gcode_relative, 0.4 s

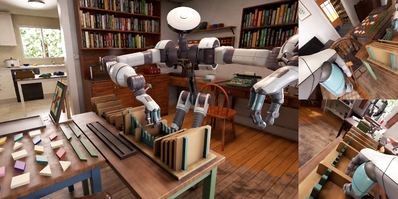R 682 96 99, -3 -2 -100, 27 96 -2, 28, tips 19 34 153, 30 81 155, 7 82 153. L 805 616 280, 0 0 -100, -76 65 0, 17, tips 19 -40 153, 30 -78 155, 6 -78 155. Base. Camera 1430 637 487, -77 -58 -26, -59 80 -1

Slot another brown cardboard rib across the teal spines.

T1 G91 G1 X0.0 Y0.0 Z0.0 A0.0 B0.0 C0.0 S18.7
T1 M100 (thumb) 0.1 4.3 0.0
T1 M100 (index) 0.0 -1.5 -0.1
T1 M100 (middle) -0.8 -2.3 0.7
T2 G91 G1 X0.0 Y0.0 Z0.0 A0.0 B0.0 C0.0 S17.3
